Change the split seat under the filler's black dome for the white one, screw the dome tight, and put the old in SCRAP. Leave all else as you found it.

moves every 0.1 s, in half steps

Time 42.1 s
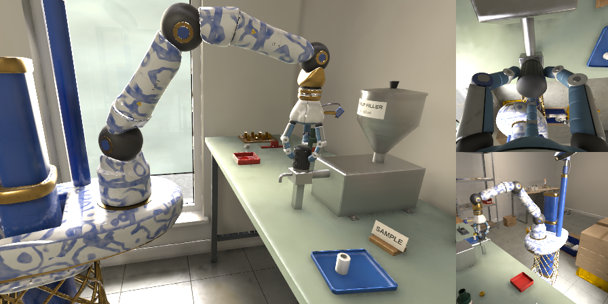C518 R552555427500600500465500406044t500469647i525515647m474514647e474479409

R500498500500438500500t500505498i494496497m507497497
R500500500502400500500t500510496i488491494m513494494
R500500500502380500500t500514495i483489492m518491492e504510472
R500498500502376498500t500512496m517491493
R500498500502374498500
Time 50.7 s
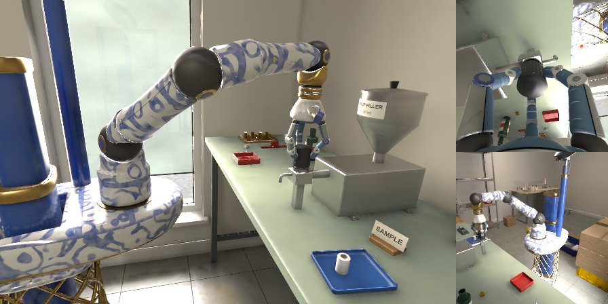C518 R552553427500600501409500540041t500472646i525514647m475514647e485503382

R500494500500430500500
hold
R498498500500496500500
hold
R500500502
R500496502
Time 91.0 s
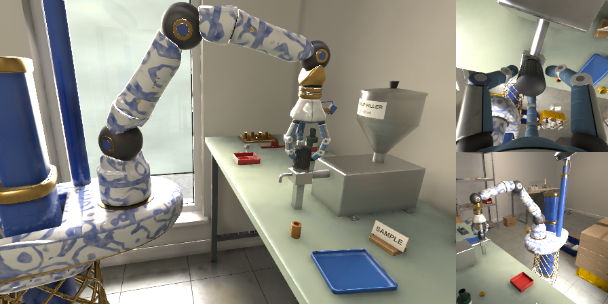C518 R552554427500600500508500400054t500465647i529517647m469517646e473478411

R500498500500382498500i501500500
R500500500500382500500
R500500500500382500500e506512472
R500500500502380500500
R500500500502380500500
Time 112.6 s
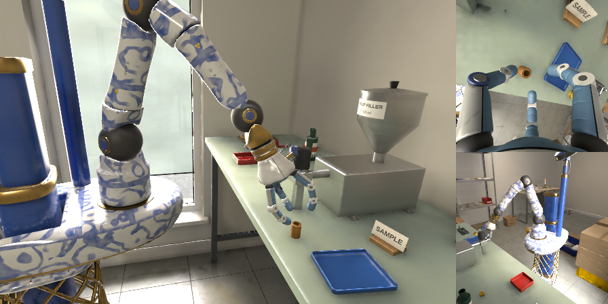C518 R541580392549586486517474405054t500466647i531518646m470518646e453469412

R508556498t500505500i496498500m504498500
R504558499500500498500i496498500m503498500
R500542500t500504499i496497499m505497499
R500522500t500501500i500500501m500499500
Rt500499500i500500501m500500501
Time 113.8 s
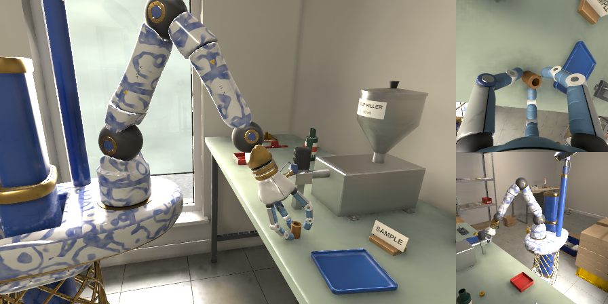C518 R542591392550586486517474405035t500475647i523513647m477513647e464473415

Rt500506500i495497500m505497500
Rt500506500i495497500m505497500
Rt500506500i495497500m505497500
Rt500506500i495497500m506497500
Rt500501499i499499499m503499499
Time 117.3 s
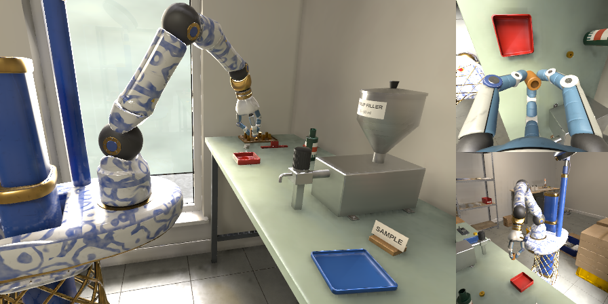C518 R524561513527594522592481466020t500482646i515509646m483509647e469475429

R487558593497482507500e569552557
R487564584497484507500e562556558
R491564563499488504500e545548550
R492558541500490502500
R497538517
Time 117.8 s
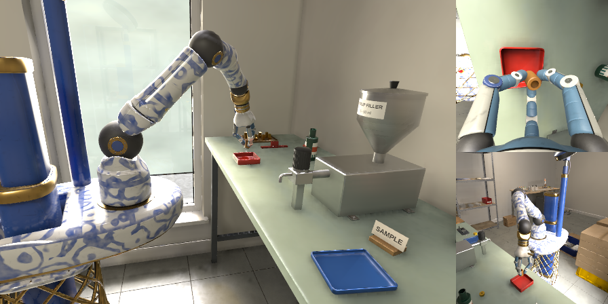C518 R521576530520595522596485477020t500482646i515509646m483509647e483488443

R499518506500498500500i495496497m508494495
hold
hold
hold
hold
R504518501
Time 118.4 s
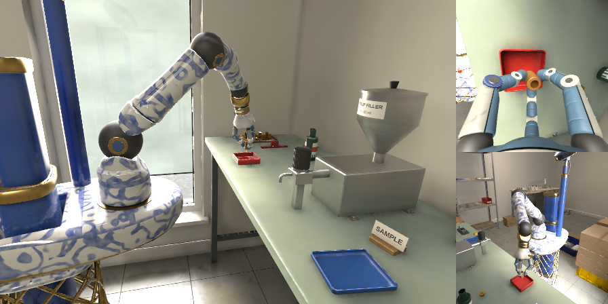C518 R521577530520595522596485477020t500482647i516509646m484508646e484489444

R508536500
R508548500
R504546501
R500536500502500500500
R498526500
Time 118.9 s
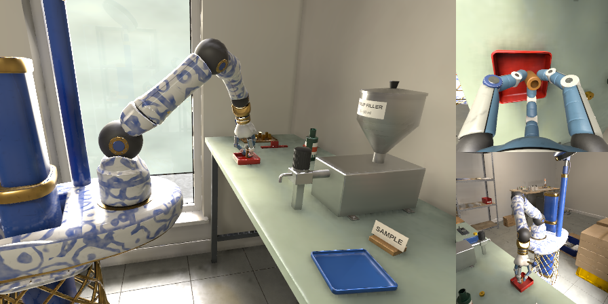C518 R523588530520595523596485477020t500482647i516509646m484508646e487493447

R500514500
R500506500
R500502500
hold
hold
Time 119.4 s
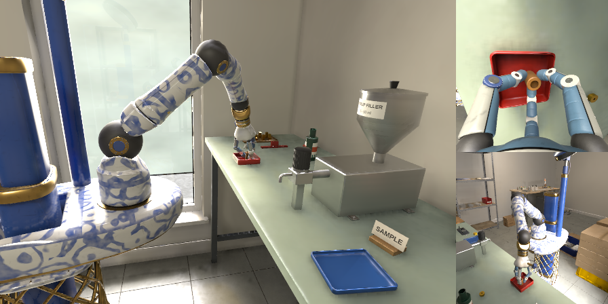C518 R523590531520595523596485477020t500482647i516509646m484508646e487493447

R500498498t500504498i498498499m504497498
Rt500499500i500500501m500499500
R500496500i501500500m499500500
R500496500t500499500i501501500m499501500
Rt500498500i502501500m498501500
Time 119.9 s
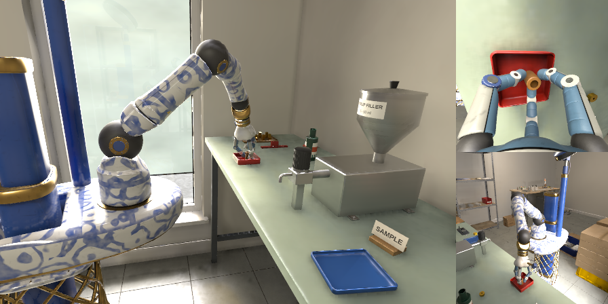C518 R523589530520595523596485477023t500480647i517509646m482509647e487493447

R500494498t500497500i503502500m498501500e503502495
R500472500t500495500i504503500m496503500e498494490
R500446498e488480484
R487422488510500490500e460448464
R474412473521502481500
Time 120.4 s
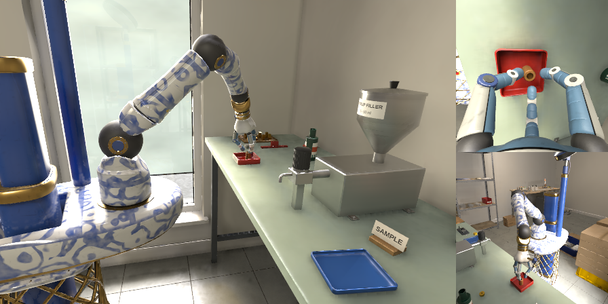C518 R522580530523594526596483477033t500475647i521512646m479512646e484488443

R463414459527502474500
R460424455526500476500i501500500
R465444460521500481500
R473460469514500487500
R484480483
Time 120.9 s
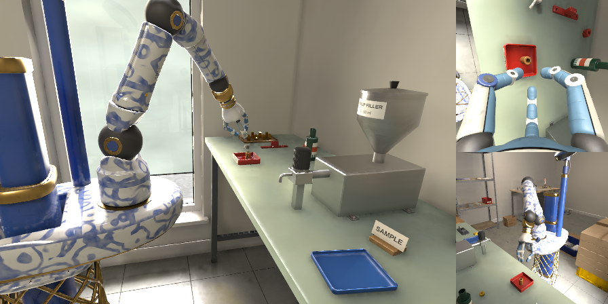C518 R514563521539582542592471472034t500475647i522512647m478512646e457469431

hold
hold
hold
hold
R500498500
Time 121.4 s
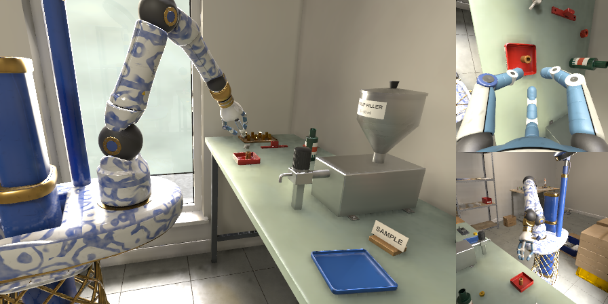C518 R512561519540581543591470472034t500475647i522512647m478512646e455469430

hold
hold
hold
hold
hold
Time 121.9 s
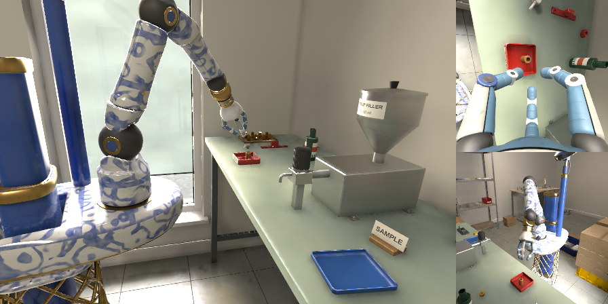C518 R512561519540581543591470472034t500475647i522512647m478512646e455469430

hold
hold
hold
hold
hold
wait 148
done
